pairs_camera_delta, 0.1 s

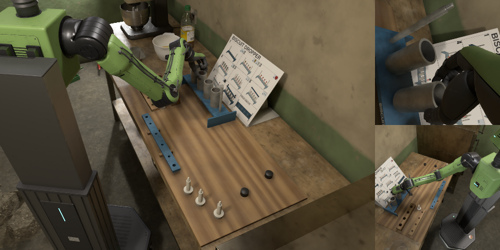R 70 -252 1506, 39 78 48, 43 -62 66, 42, tips 15 19 125, 24 76 125, 7 76 126, -10 40 66. Base. Camera 969, 0 -75 -66

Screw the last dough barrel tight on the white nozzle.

position x=+0 y=+0 z=+1 rotation rx=+6.9 ry=+8.4 rz=+20.0 grip=-16 thumb thumb_x=+1 thumb_y=+11 thumb_z=-2 index index_x=+0 index_y=-5 index_z=-1 middle middle_x=+0 middle_y=-5 middle_z=-2 ring ring_x=+0 ring_y=+1 ring_z=-2
